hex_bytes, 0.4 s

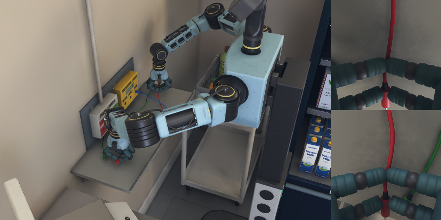R -39 1130 1586, -1 100 0, -100 -1 -6, 0, tips 19 -5 109, 19 7 109, -19 10 109, -19 -11 109. L -190 1139 1132, 0 100 0, 96 0 -29, 0, tips 19 6 109, 19 -6 108, -19 -10 108, -19 9 108. Camera 1152, 0 62 79, 100 1 0

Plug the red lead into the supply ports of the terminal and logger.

9767C461E7F57E24AAFFF8007F28008008008008008008008008008008777E771D81D806BACFFF8008428368007B08518007A284780085F847
